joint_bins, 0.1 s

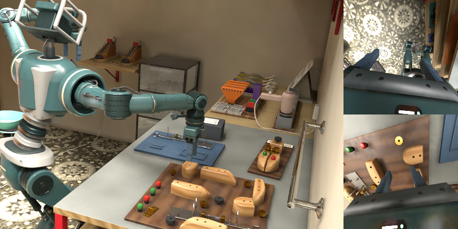R joints 60 110 -64 99 -81 86 -125, 269 -593 114, 0 -1 -100, 89 45 -1, 51. L joints 0 127 32 118 -43 96 -139, 301 289 316, 0 0 -100, 0 -100 0, 110. Torso joints 312. Base. Camera -756 -1481 728, 68 66 -32, 72 -69 7

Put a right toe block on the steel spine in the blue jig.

128 135 120 120 132 123 112 117 128 128 128 128 128 128 128 255 128 128 128 128
